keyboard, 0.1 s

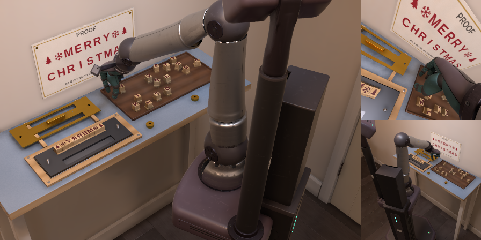R -198 937 1190, 0 100 1, -60 -1 80, 12, tips 16 28 124, 15 67 125, 6 43 74, -10 40 66, -21 39 59. Base. Camera 1013, 1 66 75, 100 -2 0

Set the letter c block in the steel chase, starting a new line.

> d15 w23 x1
